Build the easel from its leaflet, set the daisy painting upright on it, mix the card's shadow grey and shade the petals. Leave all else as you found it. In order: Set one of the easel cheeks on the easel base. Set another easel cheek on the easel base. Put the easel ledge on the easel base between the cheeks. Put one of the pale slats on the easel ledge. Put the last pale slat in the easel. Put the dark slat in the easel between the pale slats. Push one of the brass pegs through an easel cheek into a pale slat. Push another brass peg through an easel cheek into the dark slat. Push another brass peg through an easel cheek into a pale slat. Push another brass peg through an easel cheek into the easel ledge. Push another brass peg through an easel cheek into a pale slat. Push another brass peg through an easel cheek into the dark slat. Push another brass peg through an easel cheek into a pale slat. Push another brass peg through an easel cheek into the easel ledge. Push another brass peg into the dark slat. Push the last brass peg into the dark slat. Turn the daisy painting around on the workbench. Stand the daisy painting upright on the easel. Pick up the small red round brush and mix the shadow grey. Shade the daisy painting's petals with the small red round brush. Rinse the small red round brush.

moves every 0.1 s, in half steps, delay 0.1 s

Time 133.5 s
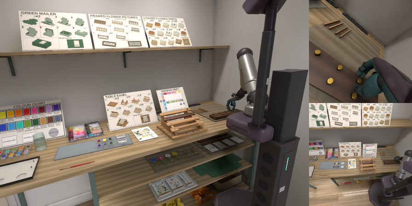C516 R675631632500600500459500591024t515527624i524566626m506566625r490540566l479539560e662507567

hold
Rt500505500i500494500m500494500
Rt500506500i500494500m500494500
Rt500506500i500494500m500495500
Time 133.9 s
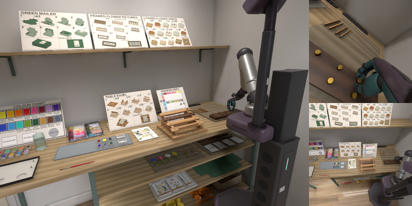C516 R675631632500600500459500591016t515530625i524560626m506560626r490540566l479539560e662507567

Rt500507500i500494500m500494500
R500502500t500508499i500493499m500499499
Rt500509499m500500499
Rt500507498i499498499m500496498
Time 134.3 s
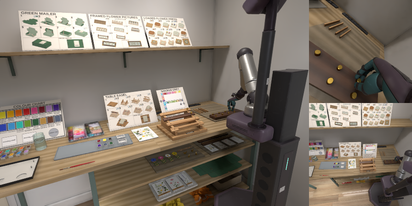C516 R675631632500600500459500591007t515533626i525553626m506557626r490540566l479539560e662507567

Rt500511497i498498499m500493498r500500498l500500498
Rt501515495i498496498m500491497r500500497
Rt501515495i499495498l501500497
R500498500i499495498r500500497
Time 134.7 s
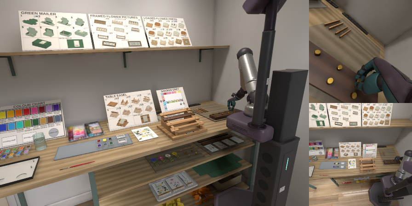C516 R675631632500600500459500591005t515535625i524553625m507556626r490540564l479539558e662507567

R500480500r500500497l501501497
R500460500
R500442498t500510497i499497499m499494497r500500497l500500498
R499440496r500500497l500500498
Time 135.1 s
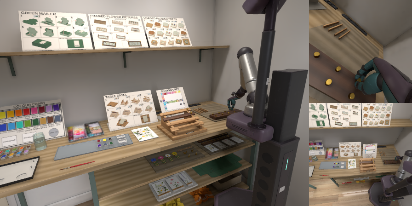C516 R675628632500600500459500591005t515535625i524553625m507557626r490540561l479540555e661506565

R499456498l500500498
Rr500501498l500501498
hold
hold
